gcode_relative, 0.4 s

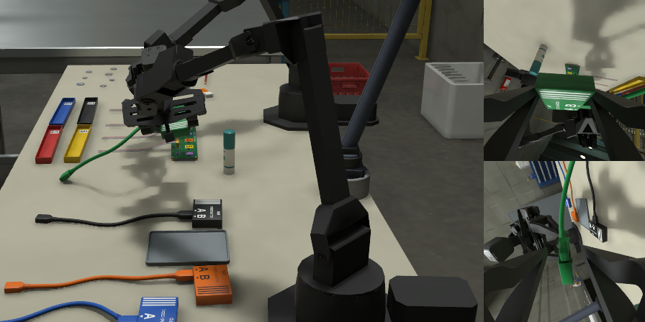R 383 -35 151, -30 94 -15, -23 -22 -95, 42. L 340 37 150, -13 -80 -59, 98 -1 -20, 55. Camera 191 1397 618, 1 -93 -37, -100 -2 1

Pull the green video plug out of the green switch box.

T1 G91 G1 X-3.7 Y16.1 Z-2.0 A0.2 B0.0 C-0.8 S42.4
T2 G91 G1 X0.0 Y0.0 Z0.0 A0.0 B0.0 C0.0 S44.6
